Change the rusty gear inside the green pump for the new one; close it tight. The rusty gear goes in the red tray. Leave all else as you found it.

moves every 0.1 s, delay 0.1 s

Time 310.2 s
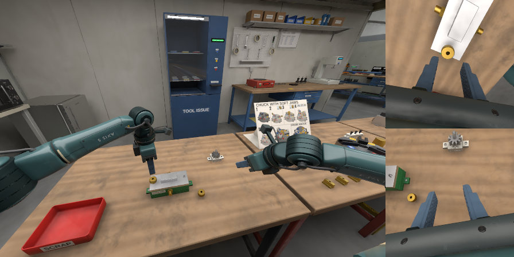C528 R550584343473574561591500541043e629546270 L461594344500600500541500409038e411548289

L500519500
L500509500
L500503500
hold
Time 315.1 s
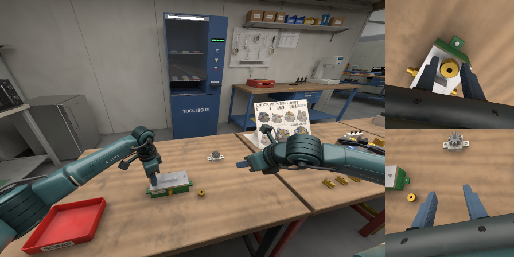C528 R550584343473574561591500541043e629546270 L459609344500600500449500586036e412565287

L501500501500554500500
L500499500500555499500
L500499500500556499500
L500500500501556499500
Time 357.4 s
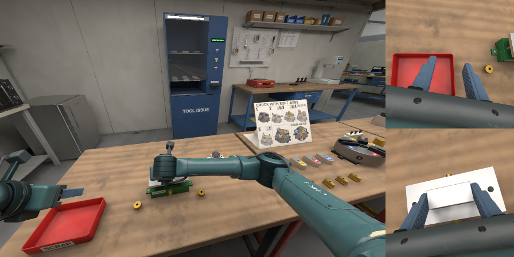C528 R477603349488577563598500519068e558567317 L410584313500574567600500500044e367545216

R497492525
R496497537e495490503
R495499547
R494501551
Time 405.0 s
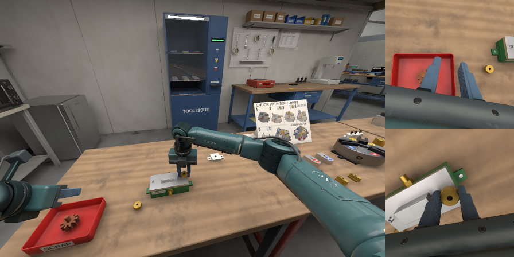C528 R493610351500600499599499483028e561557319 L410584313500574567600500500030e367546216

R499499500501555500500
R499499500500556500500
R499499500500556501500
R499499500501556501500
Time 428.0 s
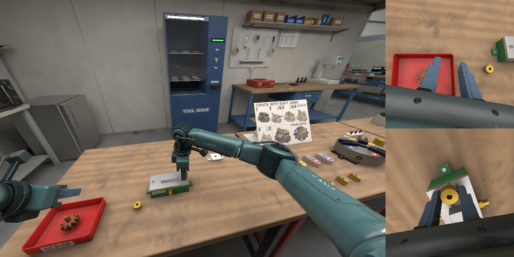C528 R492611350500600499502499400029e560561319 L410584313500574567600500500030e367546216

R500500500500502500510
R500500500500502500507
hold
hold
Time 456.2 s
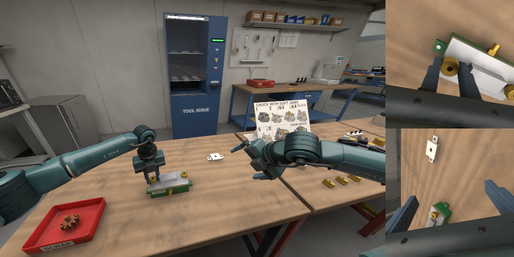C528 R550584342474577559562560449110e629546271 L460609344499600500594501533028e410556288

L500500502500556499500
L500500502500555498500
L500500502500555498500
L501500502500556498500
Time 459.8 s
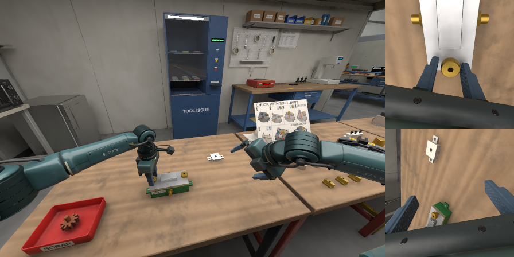C528 R550584342474577559562560449110e629546271 L460609344500600500509500400036e410553288

L500500500500446501500
L500500500500446500500
L500500500500445500500
L500500500500445501500
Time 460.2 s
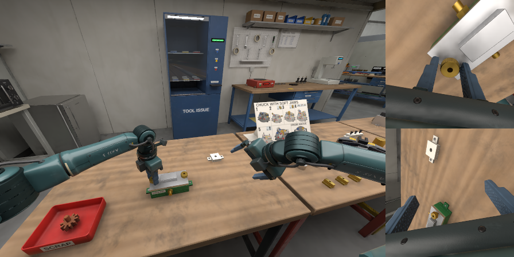C528 R550584342474577559562560449110e629546271 L460609344500600500578500438036e410554288

L500501500499446501500
L500500500499446500500
L500500500500445500500
L500500500500445501500
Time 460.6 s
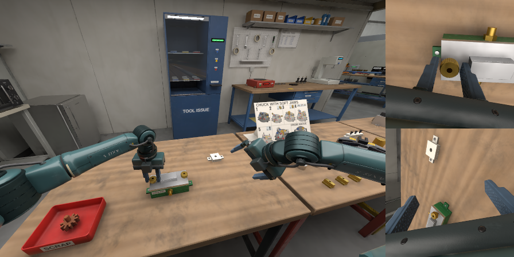C528 R550584342474577559562560449110e629546271 L460609344500600500599500515036e410555288

L500500499500446501500
L500500500500446501500
L500500500500445500500
L501500500499445500500
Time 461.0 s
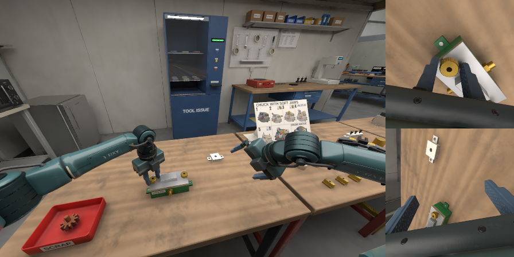C528 R550584342474577559562560449110e629546271 L459609344500600500557500582036e410557288

L500500500499446501500
L500500500500446501500
L500500500500448500464
L500500500500465500500
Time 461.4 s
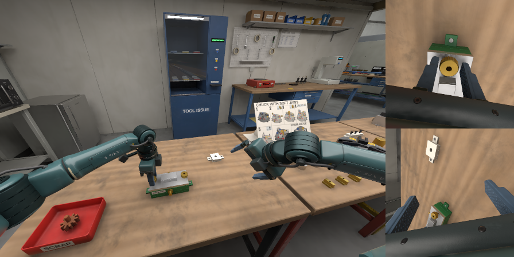C528 R550584342474577559562560449110e629546271 L460609344500600500480500598036e411559288

L500500500500484500500
L500500500500495500500
hold
hold
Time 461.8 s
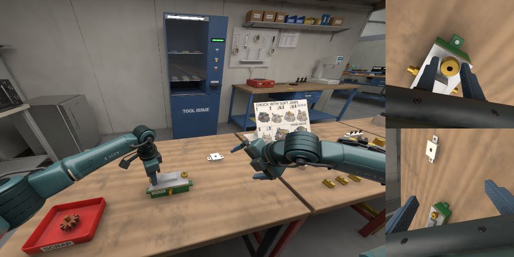C528 R550584342474577559562560449110e629546271 L460609344500600500448500586032e411560288

hold
hold
hold
L500500500500523500500
L500500500500546500500
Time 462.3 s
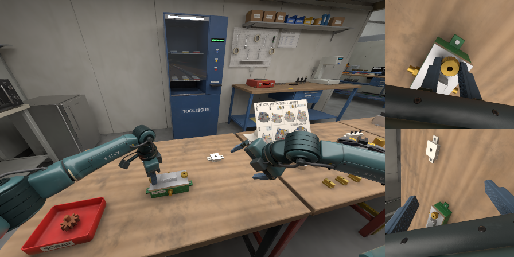C528 R550584342474577559562560449110e629546271 L460609344500600500452500588028e411560288

L499500501500554500500
L499500501500555499500
L499500501500556499500
L499500501500556499500
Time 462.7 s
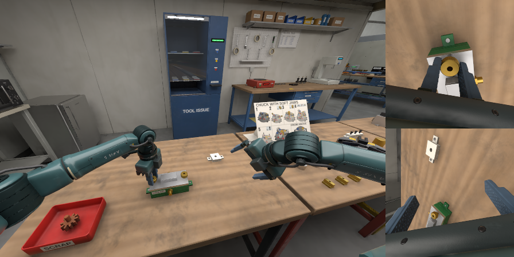C528 R550584342474577559562560449110e629546271 L460609344500600500530500595028e411558288

L499500501501555499500
L500500502501555499500
L500500502501556499500
L500500502501556499500
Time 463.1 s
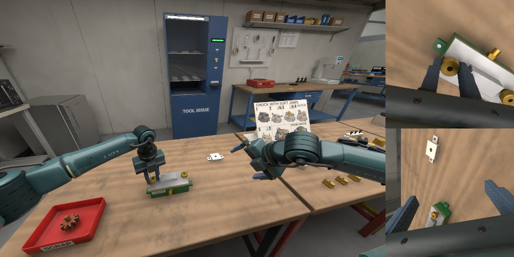C528 R550584342474577559562560449110e629546271 L460609344500600499591501542028e410556288

L500500502501556499500
L500500502501556499500
L500500502501555498500
L501500502500555498500
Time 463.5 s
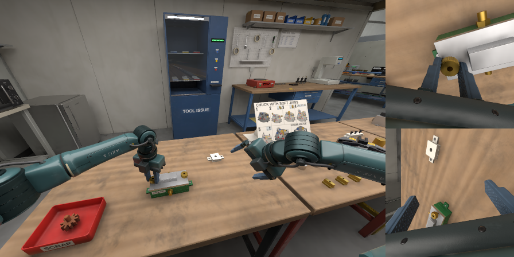C528 R550584342474577559562560449110e629546271 L459609344499600500592501461028e410555288

L501500502500556498500
L501500502500556498500
L501500502500556498500
L501500501500556498500
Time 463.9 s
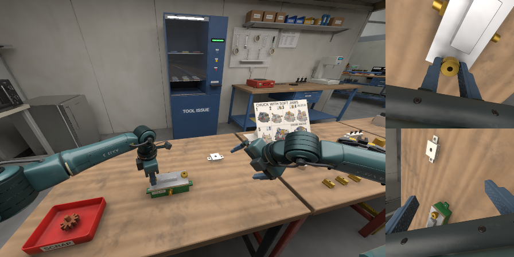C528 R550584342474577559562560449110e629546271 L459609344499600500534500406028e410553289

L501500501500556498500
L501500501500555499500
L501500501500555499500
L501500501500556499500
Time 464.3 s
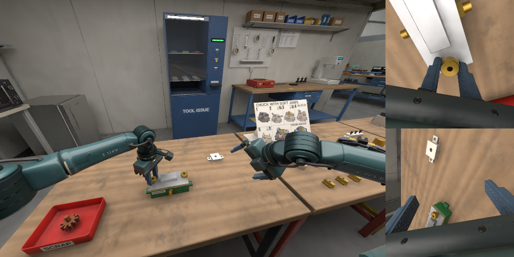C528 R550584342474577559562560449110e629546271 L459609344499600500453500411028e410552288

L501500501500556499500
L501500500500556499500
L501500500500556499500
L501500500500556499500
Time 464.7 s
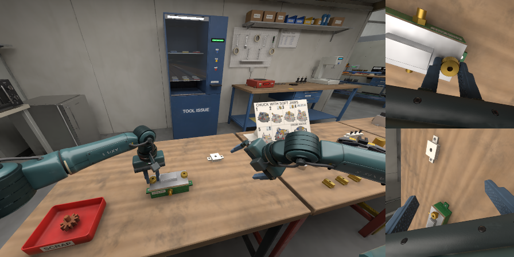C528 R550584342474577559562560449110e629546271 L459609344499600500403499475028e410551289

L501500500499556499500
L500500500499552499500
L500500500500532499500
L500500500500512499500
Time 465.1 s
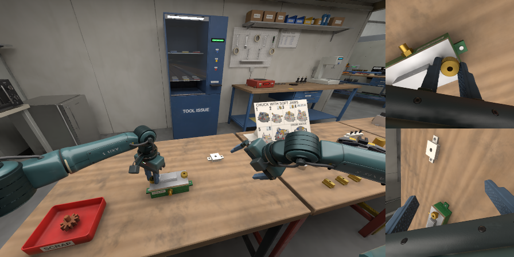C528 R550584342474577559562560449110e629546271 L460609344499600500413499549028e410551289

hold
hold
L500500500500497499510
L500500500500491499508
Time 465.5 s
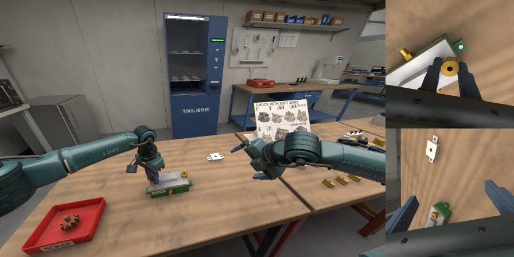C528 R550584342474577559562560449110e629546271 L460609344499600500415499553028e410551289

L500500500500473499500
L500500500500455499500
L500500500500447500500
L500500500500445500500
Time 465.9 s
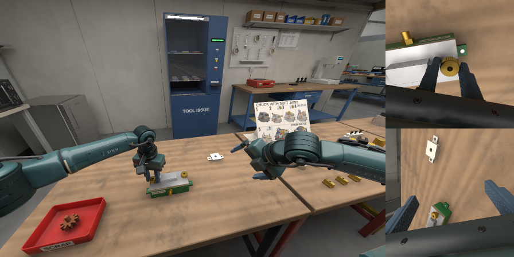C528 R550584342474577559562560449110e629546271 L460609344500600500400500508036e410551289

L501500500500445500500
L500500500500445500500
L500500500500446500500
L500500500500446500500
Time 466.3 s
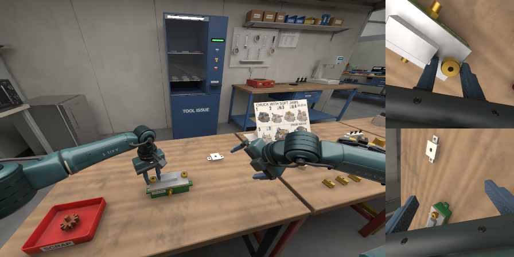C528 R550584342474577559562560449110e629546271 L460609344500600500426500433036e410552289

L500500500500445500500
L500500500500445500500
L500500500500446500500
L500500500499446501500
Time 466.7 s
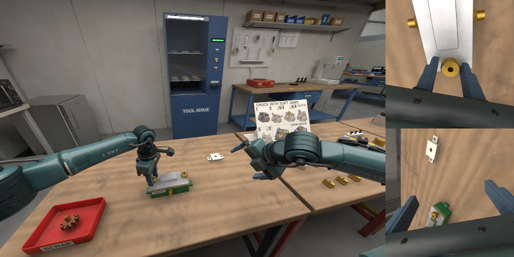C528 R550584342474577559562560449110e629546271 L460609344500600500498500400036e410553288

L500500500499445501500
L500500500500445500500
L500500500500445500500
L500500500500445501500
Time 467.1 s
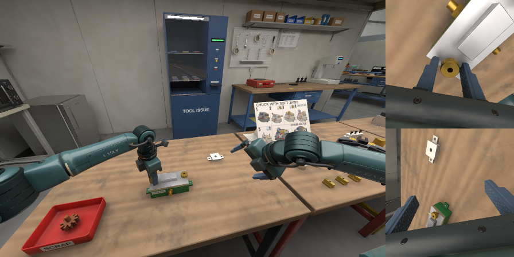C528 R550584342474577559562560449110e629546271 L459609344500600500572500431036e410554288

L500500500500446501500
L500500500500446501500
L500500500500445500500
L501500500500445500500
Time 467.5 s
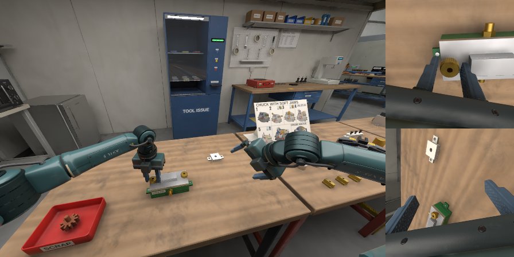C528 R550584342474577559562560449110e629546271 L459609344500600500600500505036e410555288

L500500500499445501500
L500501500499446501500
L500500500500446500500
L500500500500445500500
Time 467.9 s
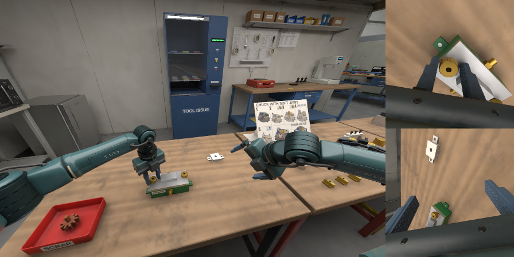C528 R550584342474577559562560449110e629546271 L460609344500600500565500576036e411557288

L500500500500445501500
L500500500500445501500
L500500500500446500500
L500500499499449500464
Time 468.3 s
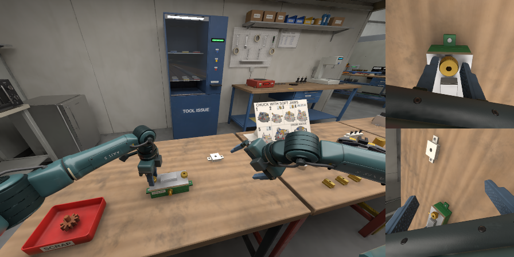C528 R550584342474577559562560449110e629546271 L460609344500600500489500599036e411558288

L500500500499465500500
L500500501500483500500
hold
hold
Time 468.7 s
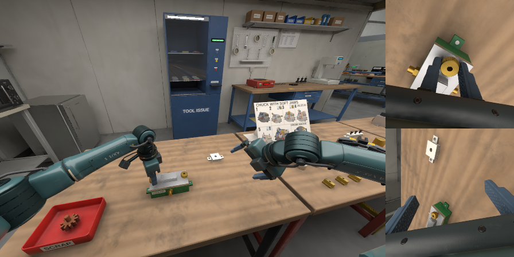C528 R550584342474577559562560449110e629546271 L460609344500600500448501585029e411560288

hold
L500500501500500500500
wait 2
L500500501500523500500
L500500501501546500500
L500500501501555500500
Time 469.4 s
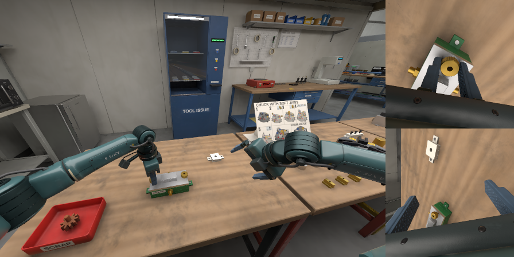C528 R550584342474577559562560449110e629546271 L460609344500600500458501591029e411560288

L499500501501556499500
L499500501501556499500
L499500501501556500500
L500500501501556500500
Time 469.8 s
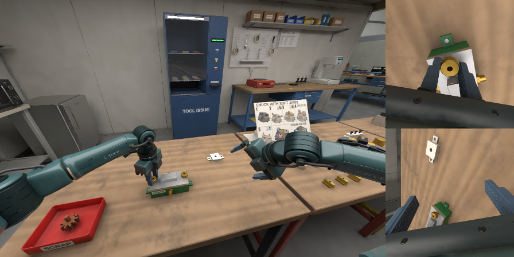C528 R550584342474577559562560449110e629546271 L460609344500600500538500593029e410558288

L500500502501556499500
L500500502501556499500
L500500502501555499500
L500500502501555499500
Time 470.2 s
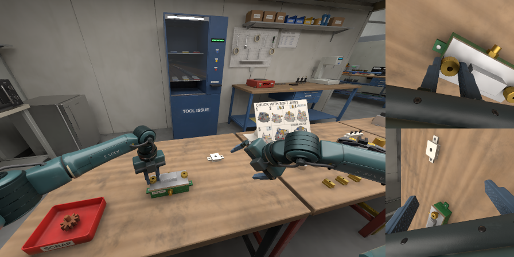C528 R550584342474577559562560449110e629546271 L460609344499600499593501536029e410556288

L500500502501556499500
L500500502501556499500
L501500502500556498500
L501500502500556498500
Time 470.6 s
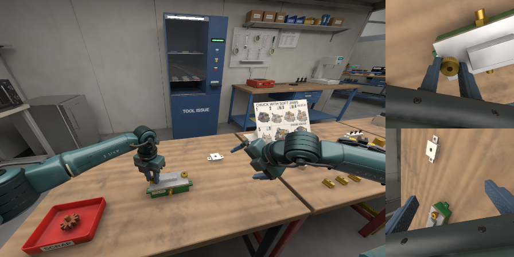C528 R550584342474577559562560449110e629546271 L459609344499600500590501457029e410554288

L501500502500556498500
L501500502500556498500
L501500502500556498500
L501500501500556498500
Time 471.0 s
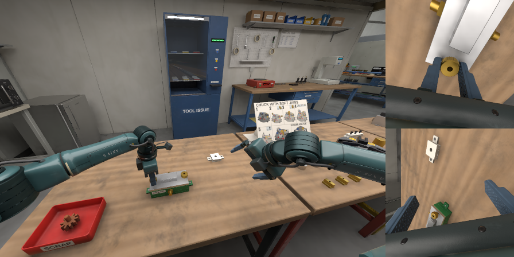C528 R550584342474577559562560449110e629546271 L459609344499600500530500404029e410553289

L501500501500556498500
L501500501500556499500
L501500501500556499500
L501500501500557499500
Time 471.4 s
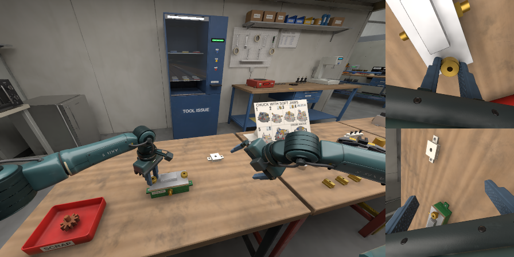C528 R550584342474577559562560449110e629546271 L459609344500600500451500413029e410552288

L501500501500557499500
L501500500500558499500
L501500500501554499500
L501500500501533499500
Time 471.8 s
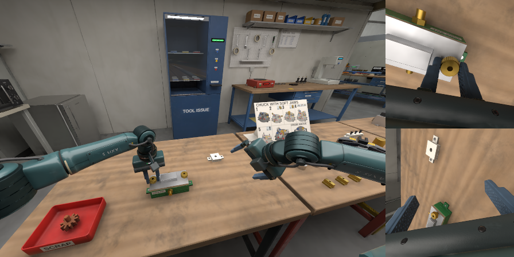C528 R550584342474577559562560449110e629546271 L460609344500600499403500477029e410552289

L500500500500513500500
L500500500500503500500
hold
L500500500500503500500
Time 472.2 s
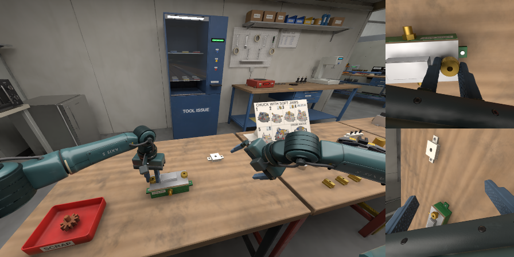C528 R550584342474577559562560449110e629546271 L460609344500600500400500506029e410551289

L500500500500515500500
L500500500500526499500
L500500500500520499500
hold
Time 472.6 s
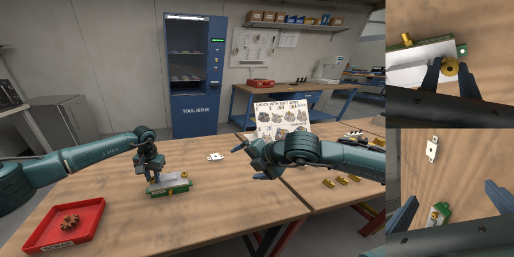C528 R550584342474577559562560449110e629546271 L460609344500600500403500526029e410551289

hold
L500500500500502500510
L500500500500502500508
hold
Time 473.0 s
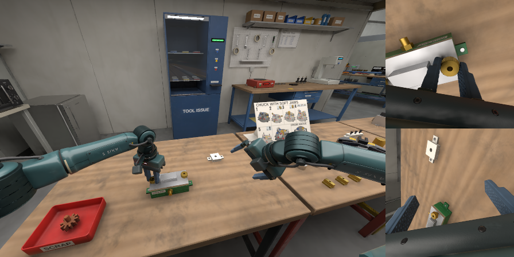C528 R550584342474577559562560449110e629546271 L460609344500600500405500531032e410551289

hold
L500498500
L500488500
L499476500
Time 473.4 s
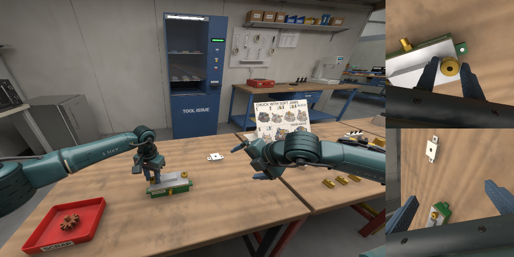C528 R550584342474577559562560449110e629546271 L460609344500600500405500532036e410551289

L494470496501498499500
L488470491503495497540
L479477486505491495540
R500500500 L473485482507487493540
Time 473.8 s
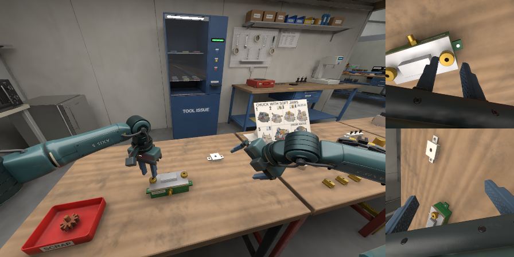C528 R550584342474577559562560449110e629546271 L457597342502600502404501529036e405546286

L469491479508486492540
L468493478509486492540
L467493478510485493540
L466493477510485494538
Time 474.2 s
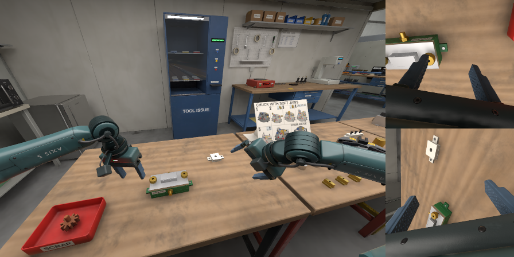C528 R550584342474577559562560449110e629546271 L444592334511598516401510511072e387546271

L465493477511486495500
L464492478511486495500
L464492478512486496500
L464492478512486497500
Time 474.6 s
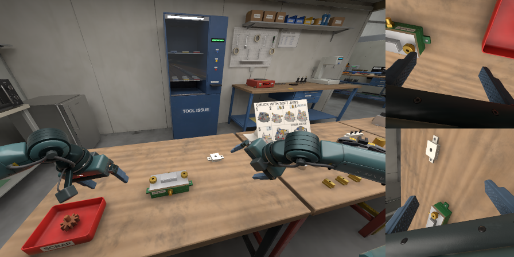C528 R550584342474577559562560449110e629546271 L429589324514593535402518491108e373547249

L467493480512486498500
L471494484512486499500
L478495489513486500500
L484495492512487500500
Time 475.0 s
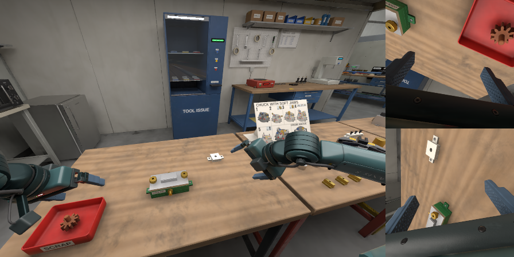C528 R550584342474577559562560449110e629546271 L415586315508584554406525475110e367546225

L491497496507492500500
hold
hold
L500501500500500500500
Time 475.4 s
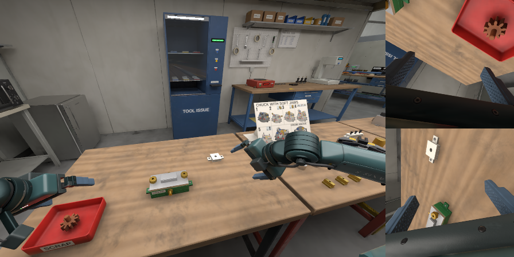C528 R550584342474577559562560449110e629546271 L411584313501577564410529467110e367545217

hold
hold
hold
hold
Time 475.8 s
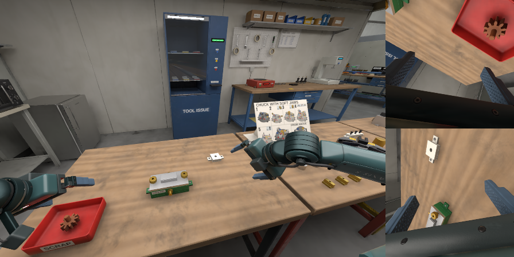C528 R550584342474577559562560449110e629546271 L411584313500577564410529467110e367545217

hold
hold
hold
hold
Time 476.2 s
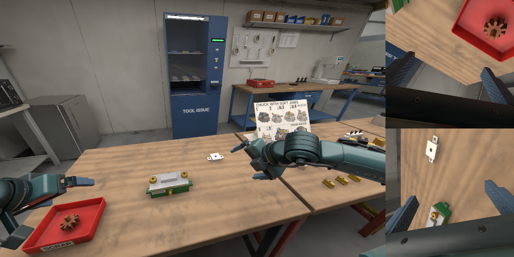C528 R550584342474577559562560449110e629546271 L411584313500577564410529467110e367545217

hold
hold
hold
hold
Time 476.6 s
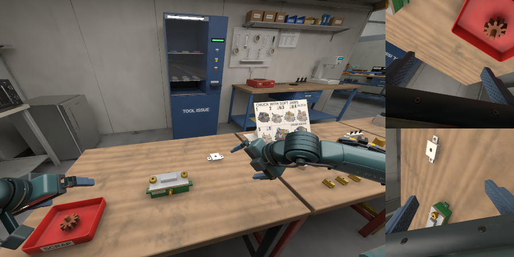C528 R550584342474577559562560449110e629546271 L411584313500577564410529467110e367545217

done
